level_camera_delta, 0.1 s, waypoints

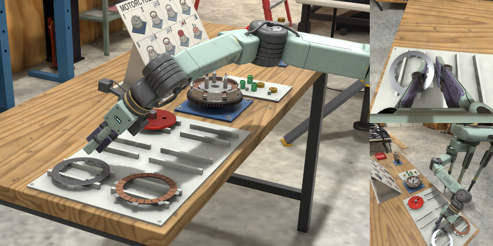R -185 572 1190, -63 74 25, 36 0 93, 20. Base. Camera 626, 1 40 92, 100 -2 0

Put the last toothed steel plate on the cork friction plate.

R500517500500501500500 B500500500
